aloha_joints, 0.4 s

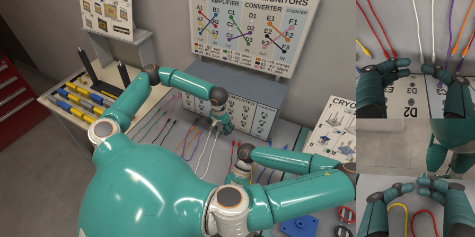R joints 104 74 -97 139 113 -75 -19, 191 -203 11, -63 -5 -77, -11 99 3, 4, tips 0 -11 129, 12 10 131, -12 10 131. L joints 120 39 -79 103 89 -85 1, 467 -23 83, 13 -1 -99, -1 100 -1, 18, tips 0 18 130, 12 -17 131, -12 -17 131. Torso joints 375. Base. Camera -114 -277 868, 51 44 -74, 56 -82 -10
[2.088, 0.682, -1.382, 1.801, 1.549, -1.487, 0.020, 0.15, 0.000, 0.018, 0.130, 0.012, -0.017, 0.131, -0.012, -0.017, 0.131, 1.820, 1.298, -1.696, 2.425, 1.980, -1.316, -0.335, 0.03, 0.000, -0.011, 0.129, 0.012, 0.010, 0.131, -0.012, 0.010, 0.131, 0.375, 0.000, 0.000, 0.000]

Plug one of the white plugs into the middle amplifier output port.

[2.088, 0.681, -1.383, 1.801, 1.549, -1.487, 0.020, 0.15, 0.000, 0.019, 0.130, 0.012, -0.018, 0.131, -0.012, -0.017, 0.131, 1.821, 1.340, -1.680, 2.424, 2.007, -1.310, -0.367, 0.03, 0.000, -0.012, 0.129, 0.012, 0.010, 0.130, -0.012, 0.011, 0.130, 0.375, 0.000, 0.000, 0.000]
